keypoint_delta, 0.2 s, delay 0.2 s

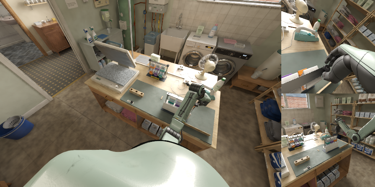R 469 692 455, 0 100 1, 99 0 16, 32, tips 19 30 148, 31 82 150, 8 81 150, -13 48 79. Base. Camera 944, 0 78 63, 100 0 0

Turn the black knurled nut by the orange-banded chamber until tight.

R500500500523500503477500496t500508499i499493499m500493499r500500500 B500500500
